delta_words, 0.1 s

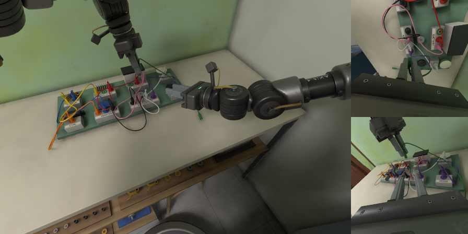R -10 367 428, -79 26 55, 60 20 77, 27. L -137 346 517, 20 98 -5, -3 5 100, 11. Base. Camera 535, 0 77 64, 100 0 0

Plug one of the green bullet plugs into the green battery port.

R right 29 down 12 away 1 tipnear 21 cw 6 tipright 8 L left 18 down 10 away 19 tipaway 2 ccw 25 tipleft 3 close 11 B500500500
